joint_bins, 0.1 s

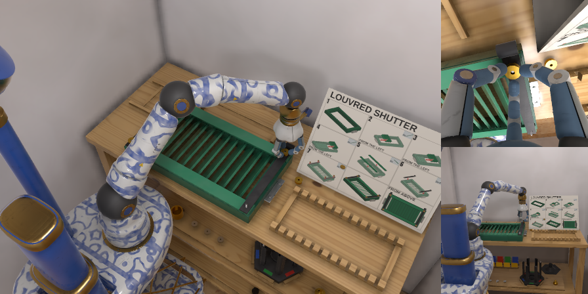R joints 13 40 -32 74 21 72 89, 522 -294 80, 1 -1 -100, -70 -71 0, 22, tips 0 -21 146, 15 8 145, -17 9 146. Torso joints 458. Base. Camera -328 -629 1220, 51 36 -78, 54 -84 -3

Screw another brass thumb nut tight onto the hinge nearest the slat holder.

133 126 137 128 121 127 88 44 128 128 128 129 129 128 127 128 128 128 128 128 128
